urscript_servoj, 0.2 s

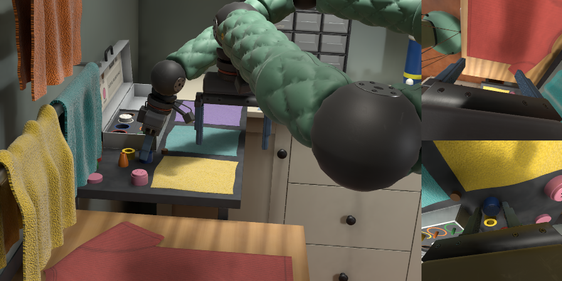R joints 97 46 -116 97 79 -58 55, 863 -284 29, 26 0 -97, 0 100 0, 46. L joints 100 50 -92 125 98 -90 -15, 620 161 252, 0 0 -100, 100 0 0, 110. Torso joints 675. Base. Camera 562 1331 708, 8 -93 -37, -99 -10 4
servoj([1.6849, 0.8047, -2.0319, 1.6870, 1.3712, -1.0209, 0.9635]) # right
rq_move(148) # right
servoj([1.7384, 0.8734, -1.6124, 2.1790, 1.7027, -1.5780, -0.2677]) # left
rq_move(0) # left
set_torso([0.675])
set_base([0.000, 0.000, 0.0000])

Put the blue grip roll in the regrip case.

servoj([1.6846, 0.8047, -2.0315, 1.6858, 1.3733, -1.0214, 0.9612]) # right
rq_move(155) # right
